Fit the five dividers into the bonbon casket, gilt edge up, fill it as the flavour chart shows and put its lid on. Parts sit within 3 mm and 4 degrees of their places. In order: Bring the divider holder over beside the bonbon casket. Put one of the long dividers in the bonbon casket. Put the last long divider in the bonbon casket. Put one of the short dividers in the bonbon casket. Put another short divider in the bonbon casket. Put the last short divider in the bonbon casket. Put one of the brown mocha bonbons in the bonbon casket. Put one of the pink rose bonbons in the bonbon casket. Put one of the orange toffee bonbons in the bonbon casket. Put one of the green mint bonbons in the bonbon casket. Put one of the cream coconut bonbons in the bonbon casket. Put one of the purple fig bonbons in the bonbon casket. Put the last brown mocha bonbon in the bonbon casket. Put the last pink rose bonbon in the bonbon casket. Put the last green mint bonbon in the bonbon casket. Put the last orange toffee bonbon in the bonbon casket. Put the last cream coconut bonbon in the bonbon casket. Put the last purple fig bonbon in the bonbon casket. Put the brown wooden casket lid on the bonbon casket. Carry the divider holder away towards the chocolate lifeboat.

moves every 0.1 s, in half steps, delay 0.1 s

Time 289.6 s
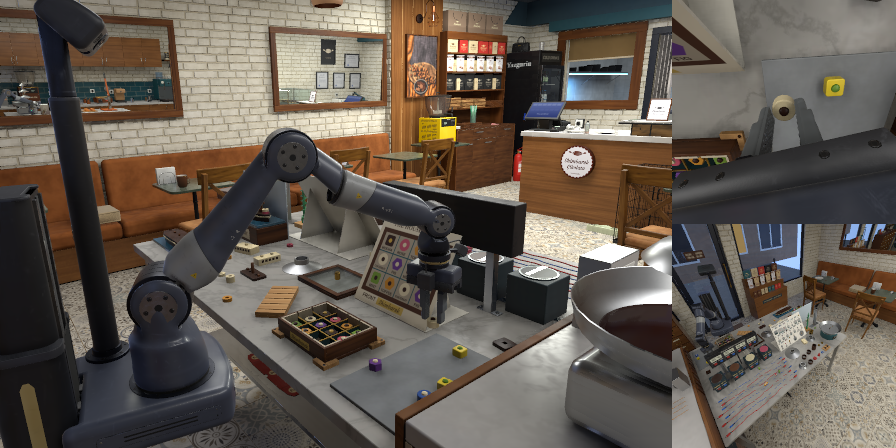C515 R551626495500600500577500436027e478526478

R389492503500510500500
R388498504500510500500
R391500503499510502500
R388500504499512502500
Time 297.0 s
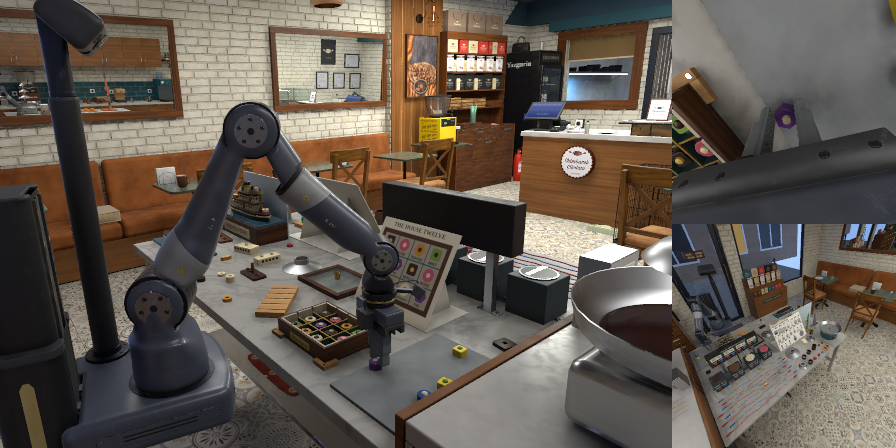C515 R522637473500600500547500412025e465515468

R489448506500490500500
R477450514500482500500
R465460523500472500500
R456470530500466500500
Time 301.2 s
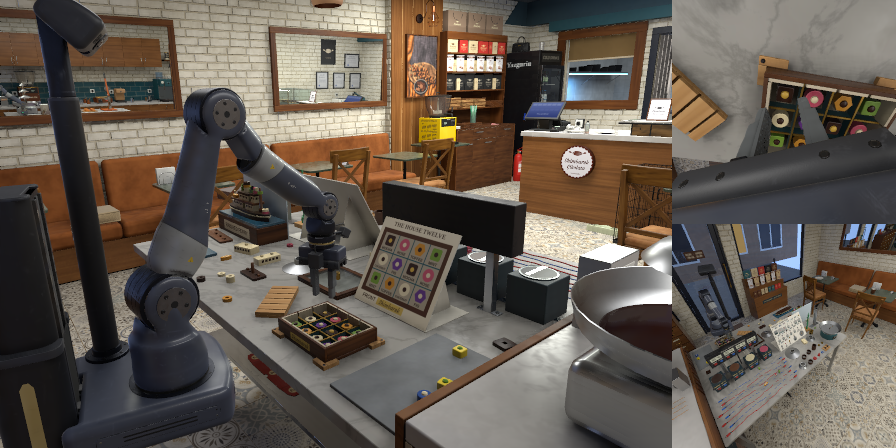C515 R492625532500600500589500455034e444509488

R491498602500504500500
R493498603500506500500
R498500601502506501500
R502500602502504501500
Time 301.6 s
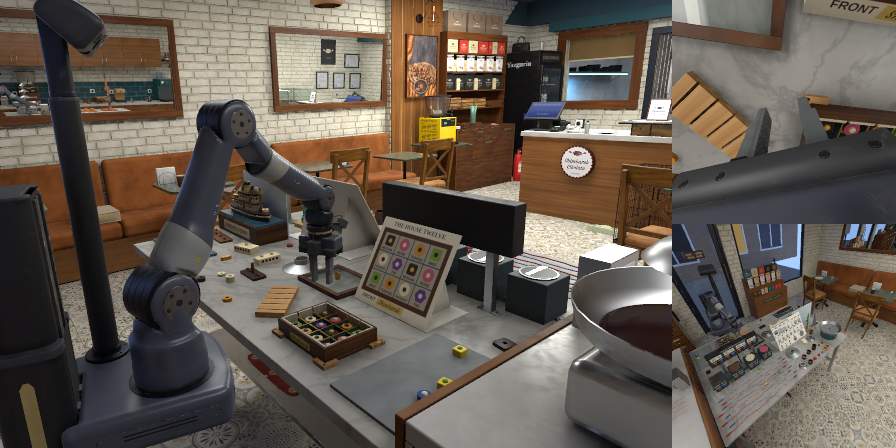C515 R490625555500600499587499451034e447514500

R507498600503504499500
R514498598503504499500
R526498597502506501500
R532500591
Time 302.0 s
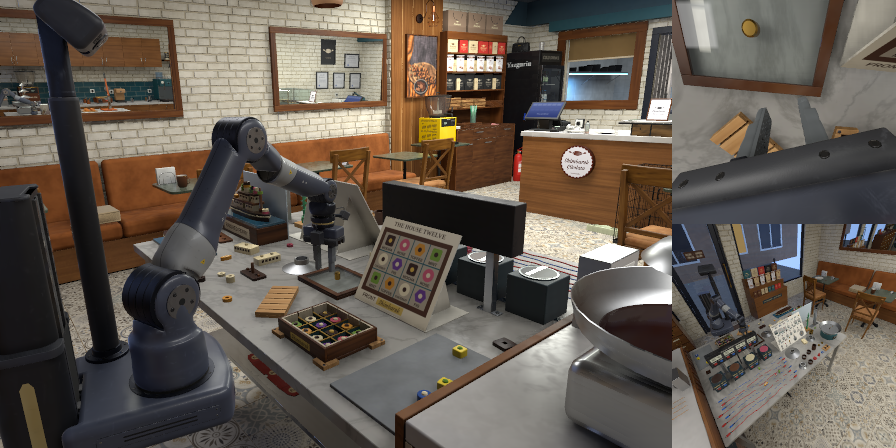C515 R492625577500600500586500448034e450523513

R532502580500504500500
R528506565501504498500
R520510541
R511512522
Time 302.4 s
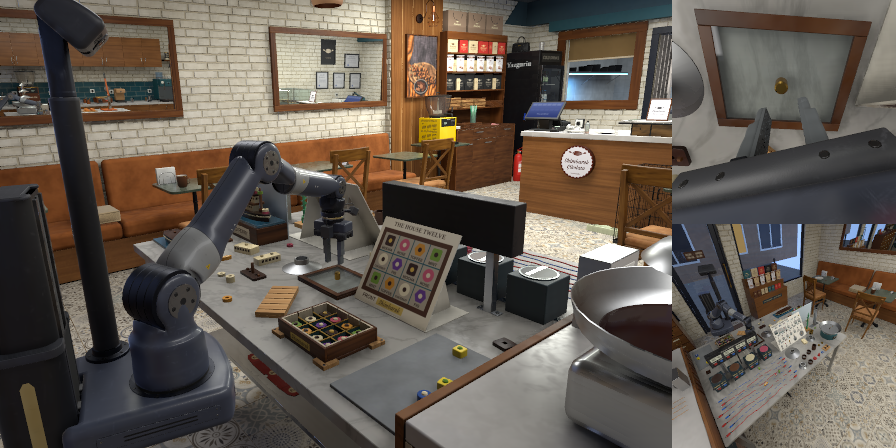C515 R499626593500600499584499446034e456537525

R503510508
R500504500
hold
hold
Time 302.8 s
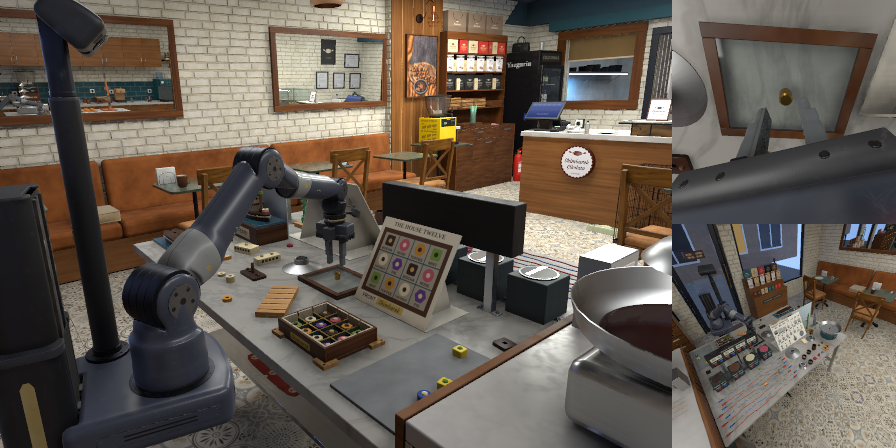C515 R500628595500600499584499446034e457541527

hold
hold
R500496496
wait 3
R499508497
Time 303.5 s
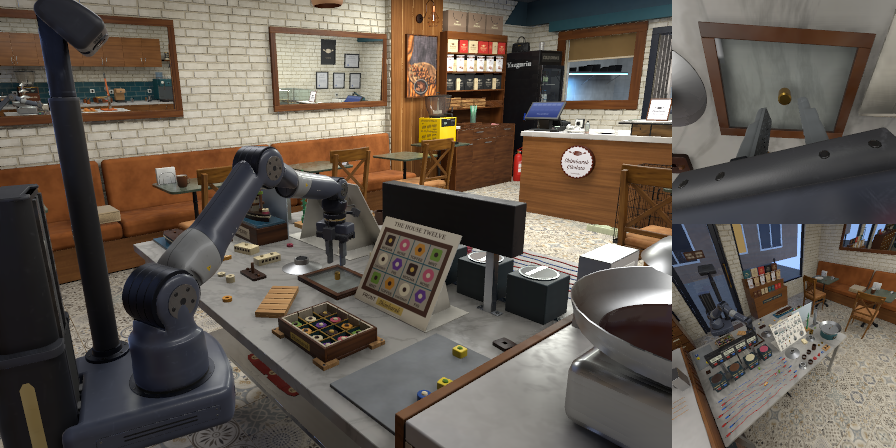C515 R500628595500600500584499446034e457541527

R499520497
R501536498
R501544498
R501538498
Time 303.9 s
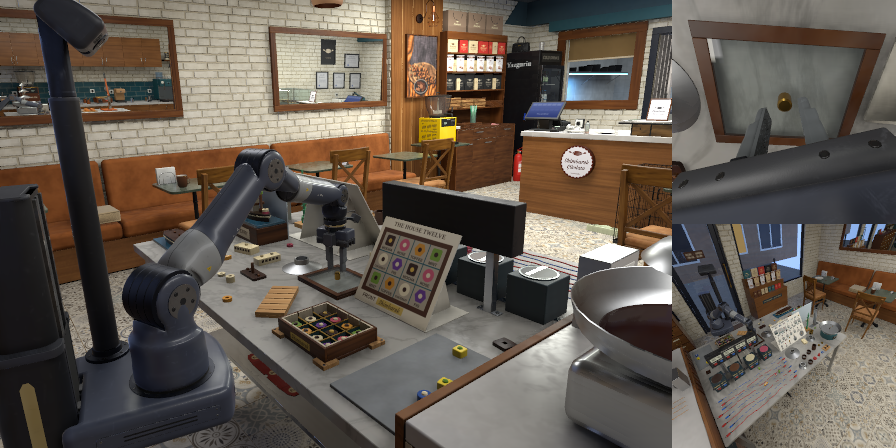C515 R500634595500600500584499446034e457542528

R501526498
R501512498
hold
hold
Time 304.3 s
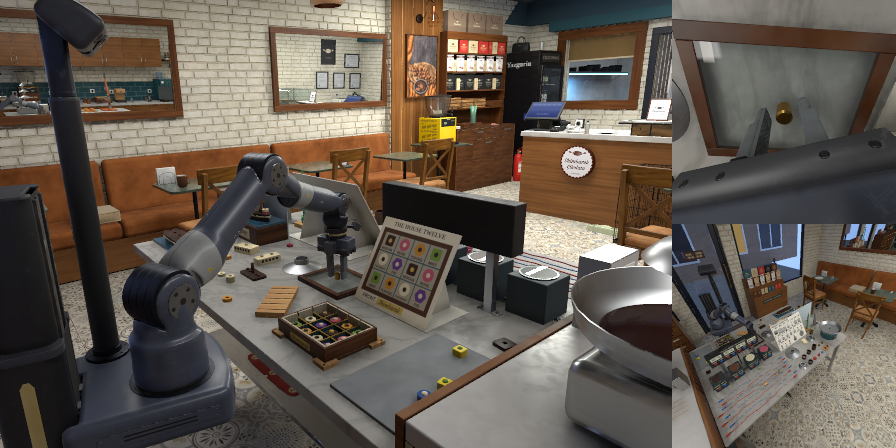C515 R500639595500600500584499446034e458545529

R499498497502500501466
hold
hold
hold
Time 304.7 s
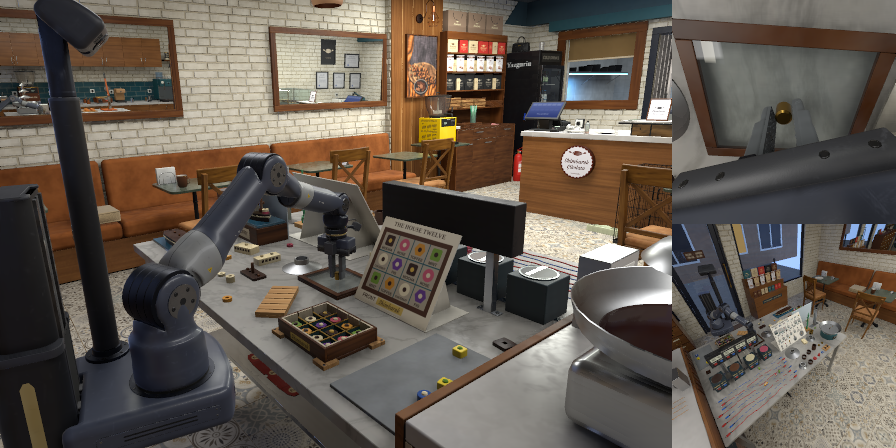C515 R500639595500600500584500446018e459545529

hold
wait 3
R499482497
R499464497
R495434496
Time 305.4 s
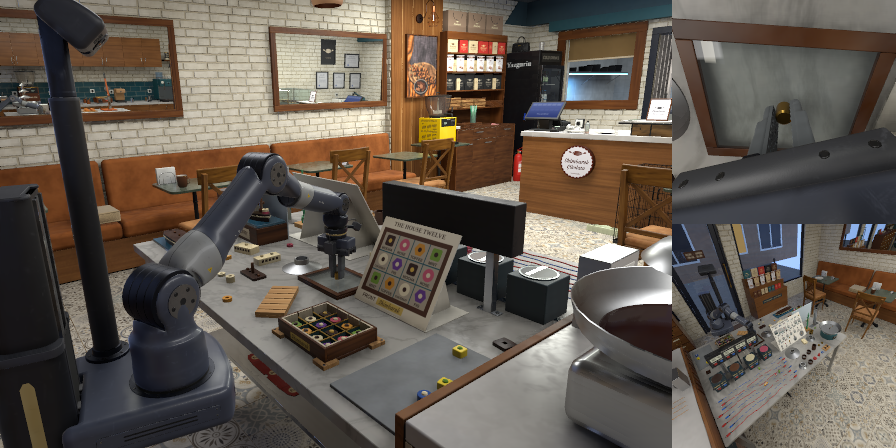C515 R500638595500600500584500446017e458544529

R487412490
R461408478
R435428463
R416452451
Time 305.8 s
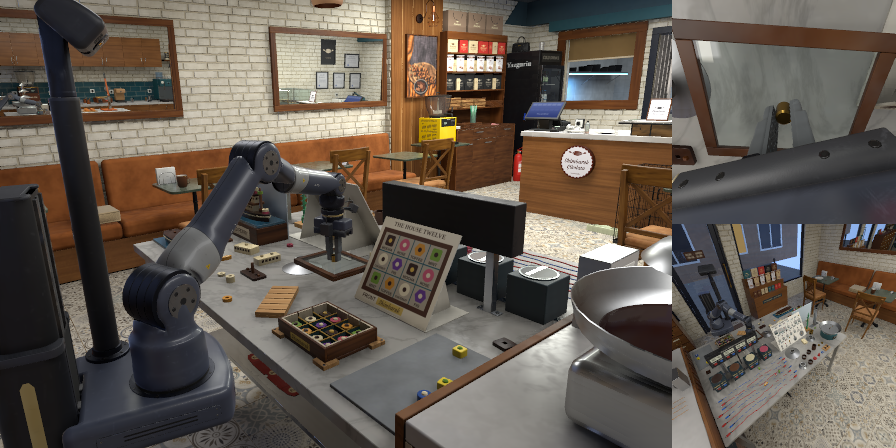C515 R497622593500600500584500446017e454535524

R407476441
R414492429
R429496415
R456498400
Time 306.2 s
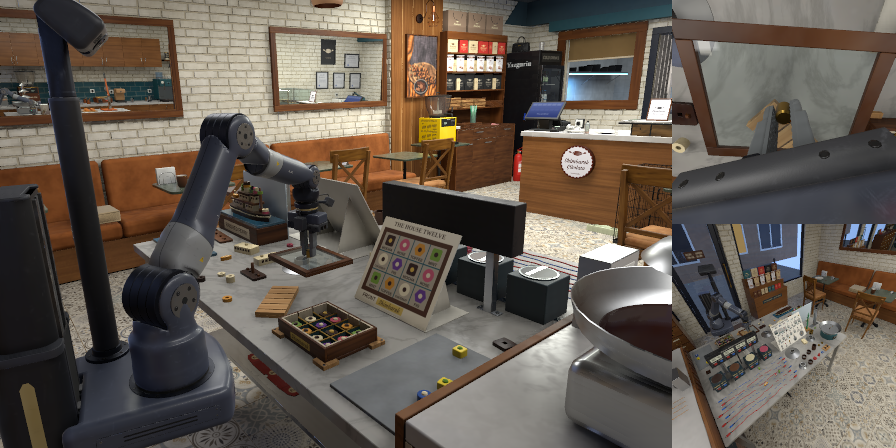C515 R478616581501600501584500446017e442520512

R483498392
R511498388
R530498389
R539498393
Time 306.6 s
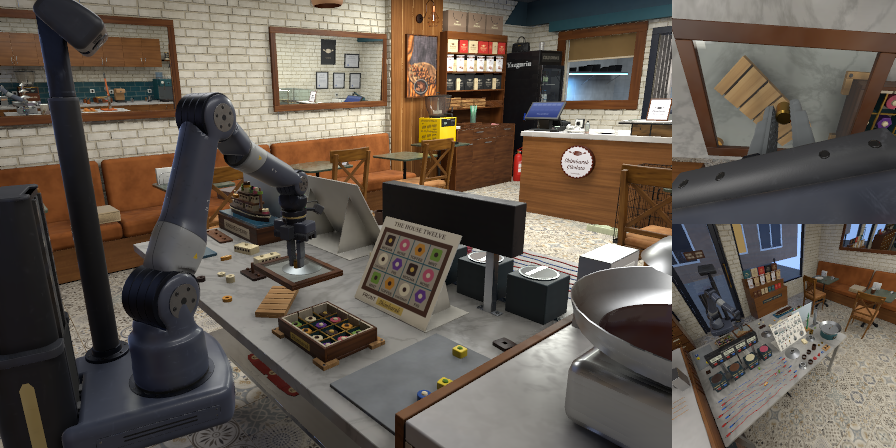C515 R474616558500600501584500446017e437510497

R543498392
R543498394
R543498392
R543502394
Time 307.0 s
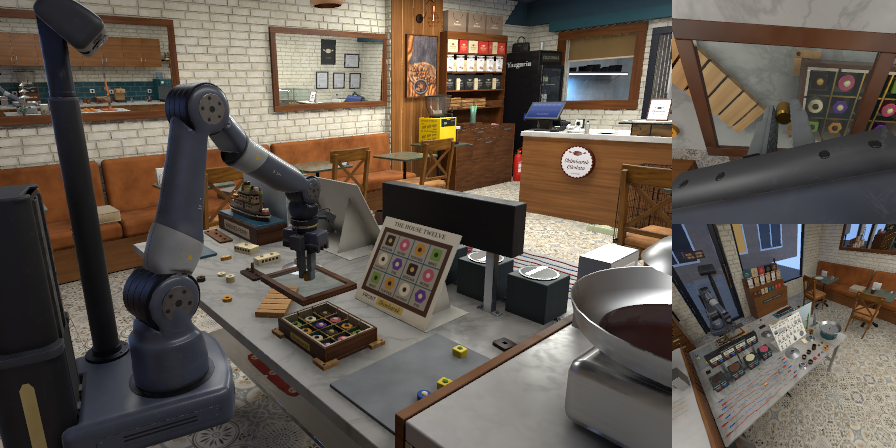C515 R482616535500600501584501446017e436506485

R541510398
R538522412
R530532430
R518532460
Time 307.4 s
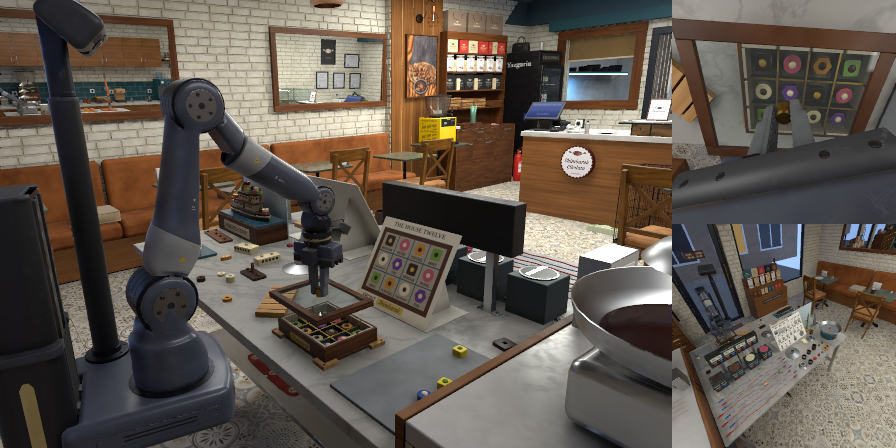C515 R491619514500600501584501446017e437505478

R507528481498500499500
R502516494
R501506498
R500500500
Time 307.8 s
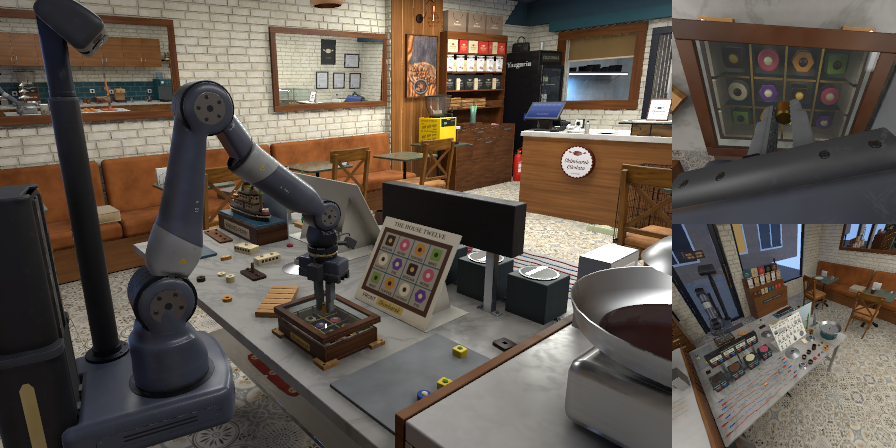C515 R493625509500600500584500446017e441506478

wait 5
R500498500
hold
hold
R498498499
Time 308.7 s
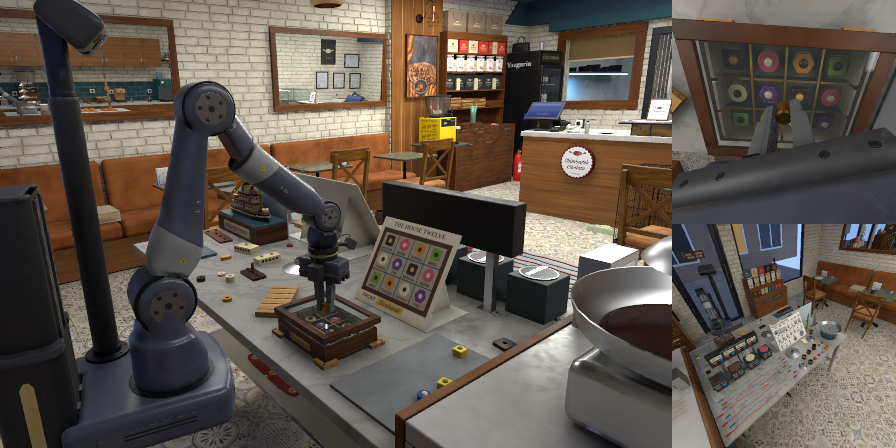C515 R493625509500600500584500446017e442506478

hold
R500500500
R505506498500500504500
R508512497503500510500
R506514496501500507500
R501510498
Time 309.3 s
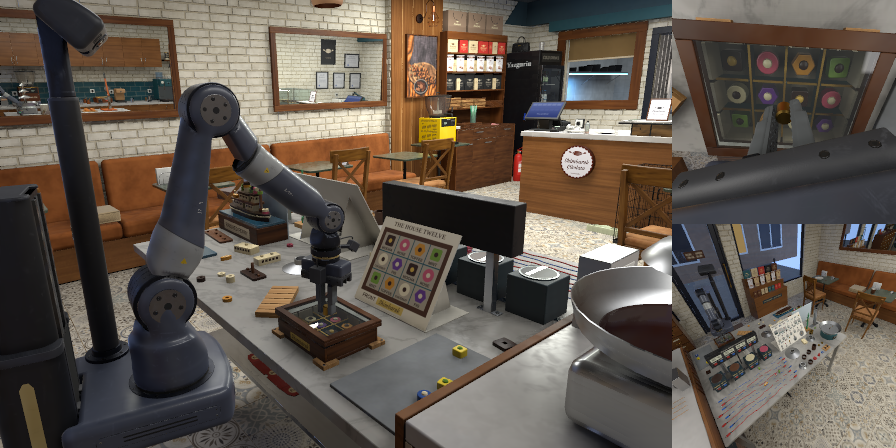C515 R494627509496600501584504446017e444507479

R494504500
R492500499
R492504499501500498500
R496506500500500494500
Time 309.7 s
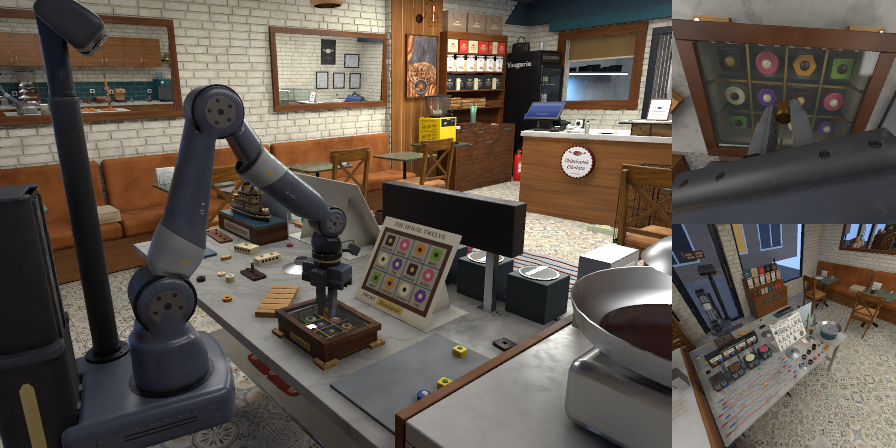C515 R493628509496600501584504446017e445507480

R500508500500500494500
R500508500500500496500
R501508498
R499506497
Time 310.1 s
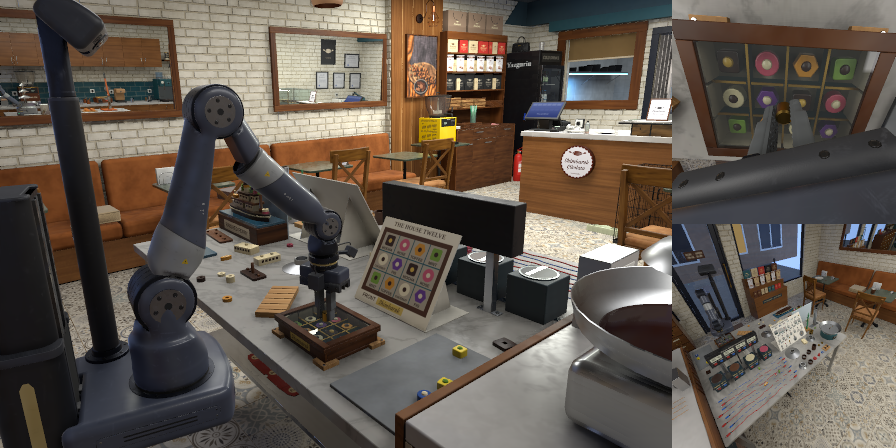C515 R493630509500600500584500446017e445507480

hold
hold
R499508497500500500517
hold
hold
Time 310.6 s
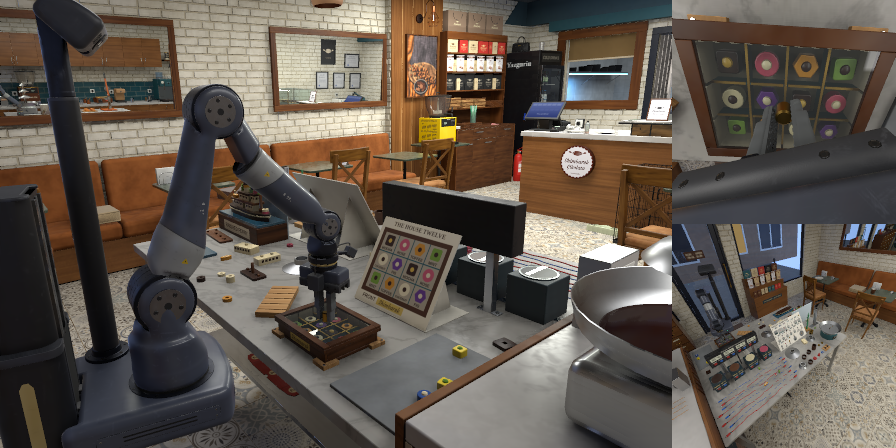C515 R493631509500600500584500446023e445507481

hold
R501494498
R501480498
R500468500500500500540
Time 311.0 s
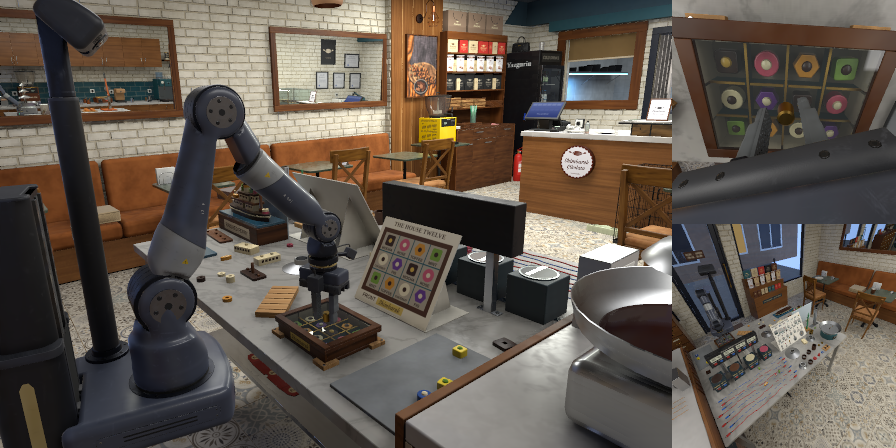C515 R493631509500600500584500446034e445507480

R497466501500500500540
R490470515501496498540
R475478535500492500540
R460486557500486500540
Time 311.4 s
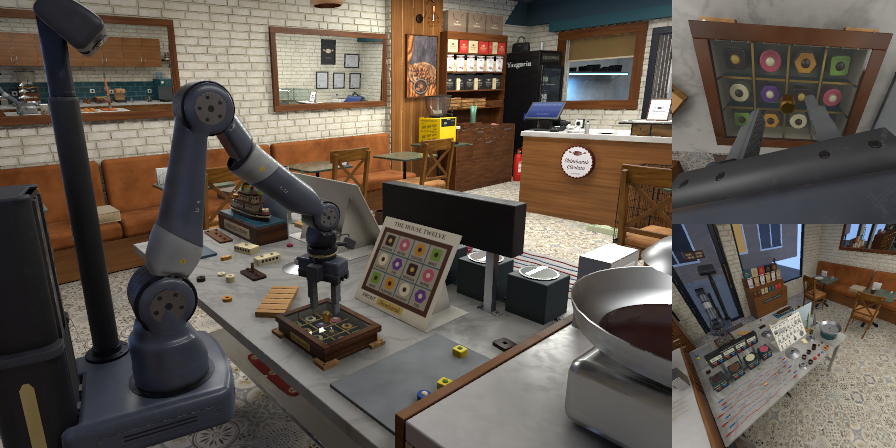C515 R492625510500600500585500447054e441506478

R448494574500482500533
R440496586500480500500
R439498587502480501500
R441498588502480501500
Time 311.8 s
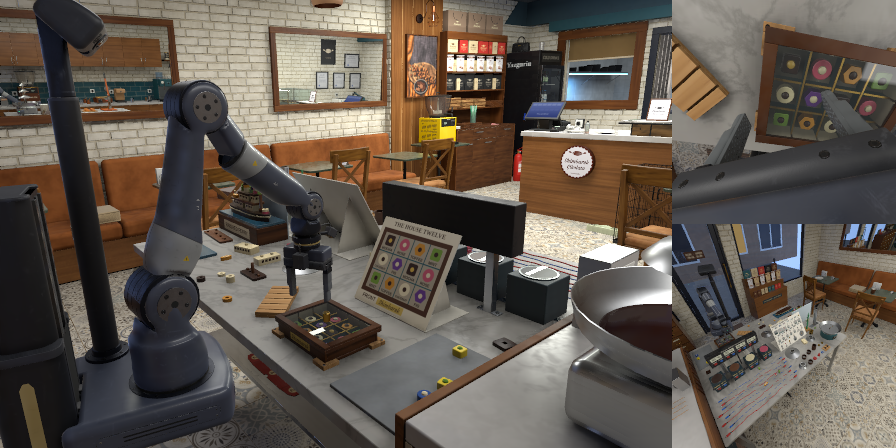C515 R482623525501600500591499458090e436505483

R441500588499480502500
R439502587499478502500
R440506586502478501500
R446512580502480501500
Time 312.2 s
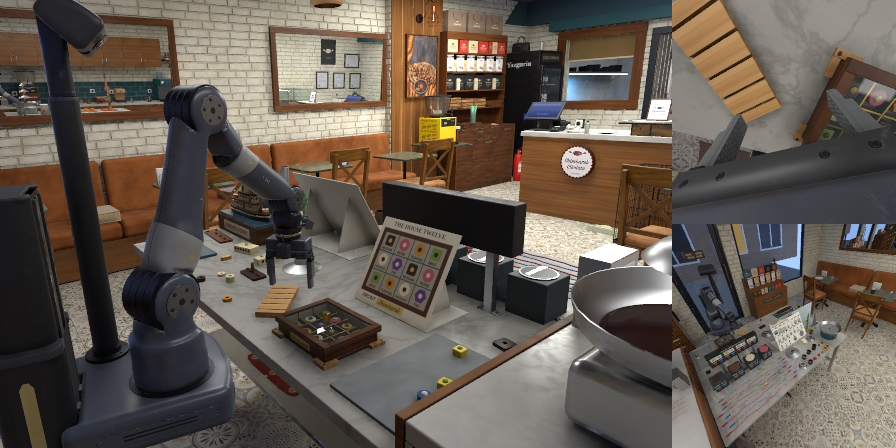C515 R469623545500600499596499472096e434507491

R456520566502482501500
R469526544502486501500
R485526522
R495520507
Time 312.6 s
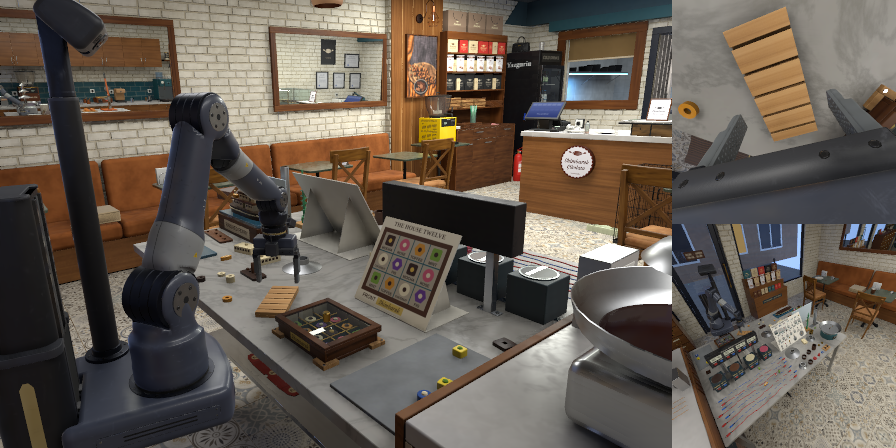C515 R459627559501600500599499485096e433511501

hold
R501502498
R501500498500498500500
hold
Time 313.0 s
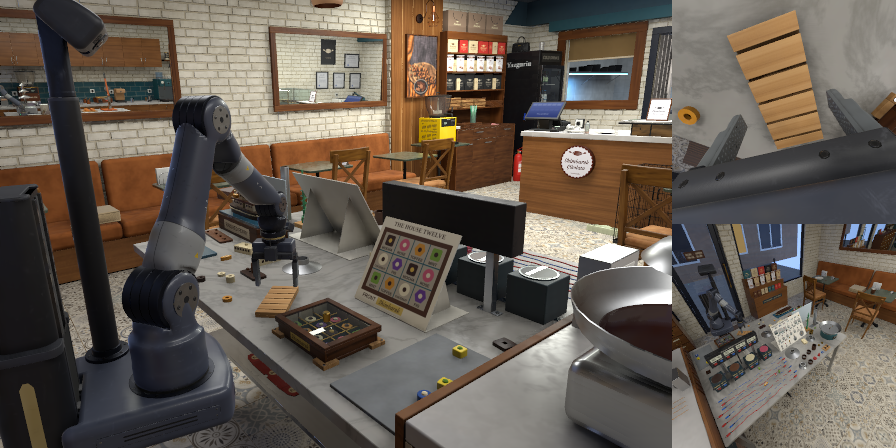C515 R458630560500600500599500486096e434512503

hold
R501510498
R501524498
R501536498
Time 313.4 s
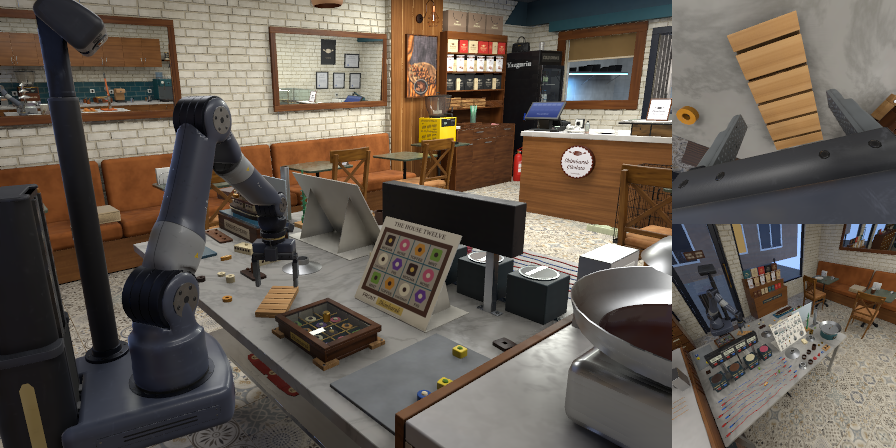C515 R458631560500600500599500487096e434512504

R501542498
R499538497
R501528498
R501516498
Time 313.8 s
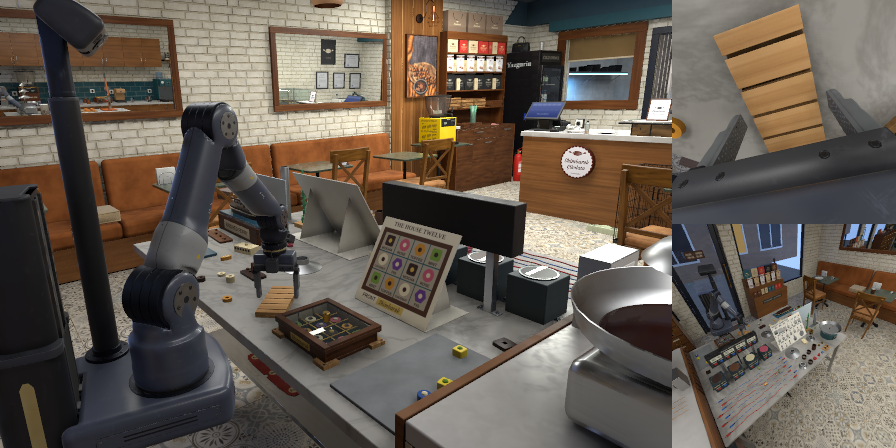C515 R458639560500600500599500487096e436516509

hold
hold
R498498499500500500460
R498498499500500500460
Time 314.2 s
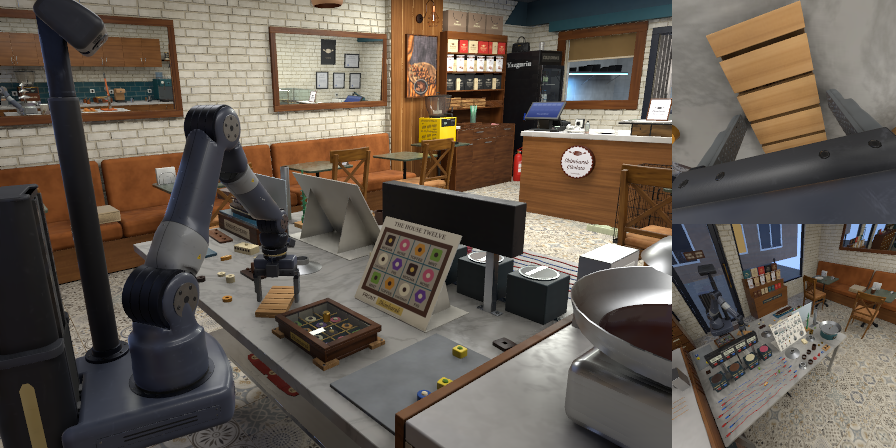C515 R458641560500600500599500487096e437517510

R501498498500500500460
R501498498500500500460
R501498498500500500490
R501498498500500500490
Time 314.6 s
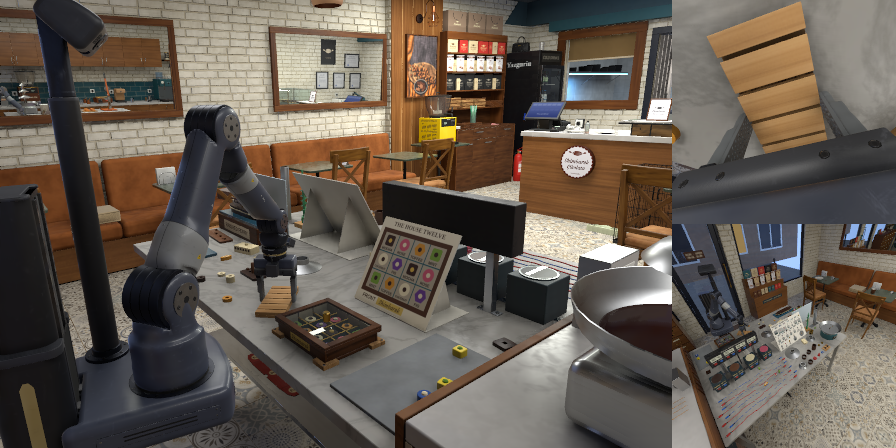C515 R458641560500600500599500487079e437517511

R501498498500500500490
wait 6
R500498496
hold
hold
R501498498
hold
R501496498
R501484498
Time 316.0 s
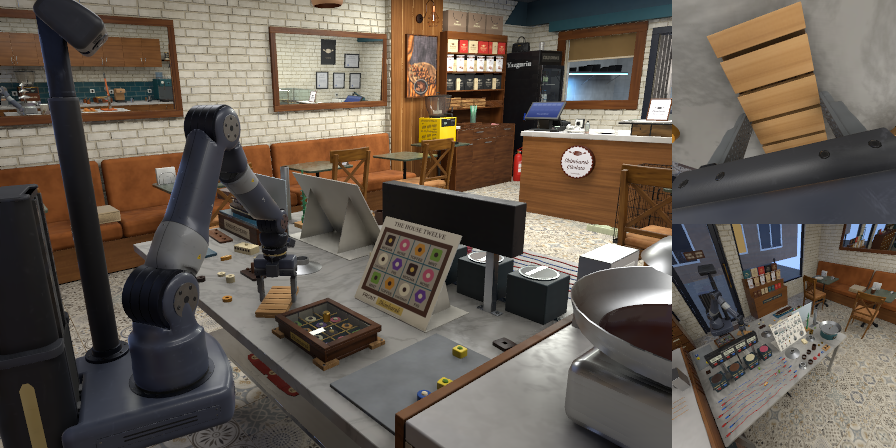C515 R458641560500600500599500487079e437517510

R501468498
R499450497
R499440497
R499438497502502501500
